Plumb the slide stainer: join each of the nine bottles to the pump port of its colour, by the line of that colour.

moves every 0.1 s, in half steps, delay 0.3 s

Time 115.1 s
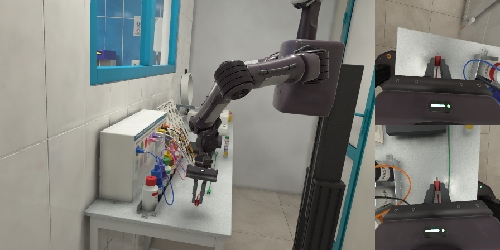C513 R538624613499592540600503494014e557513636 L519625485490594468401491506014e536513453

R473438451495472510500 L486450507525480517500
R473440447493472510500 L486448503527480517500e549474443
R473442447492472508500 L486448501527480517500
R473444445492472508500 L486450501525482517500
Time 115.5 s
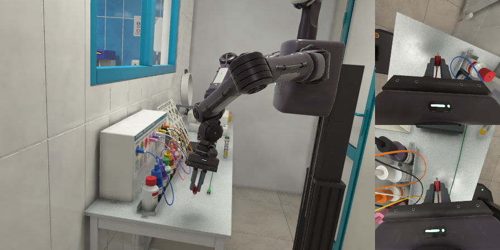C513 R531607603483593532598511518014e558500639 L515613487480597487403478486014e546506435

R473446443493472510500 L484450499525482517500
R471448444493472510500 L482450499527480517500
R469452442493470510500e495472488 L482452499527480515500
R465456440493470510500 L482452499525480515500
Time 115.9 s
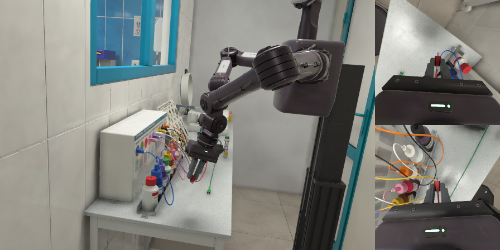C513 R526596592472593524592518535014e557495638 L512603487470596500409472469014e556502426

R460464438493472510500 L478452501525480517500
R458470436492472508500 L474454503527480517500
R456476436493472510500 L470460504527480517500
R454482436493472510500 L464464506525482517500
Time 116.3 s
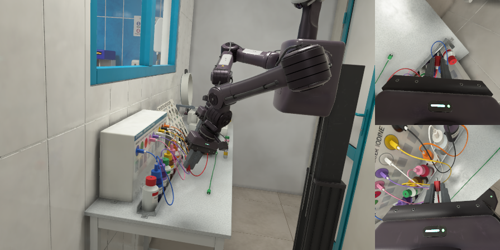C513 R518586579461591511580527553014e557489636 L507593486458590513419470450014e570501417

R454488436493472510500e489500481 L458470508525482517500
R454492434493472510500e489500479 L457476510525480517500
R452496435493470510500 L455486513527480517500
R452498435493470510500 L453494513527480517500
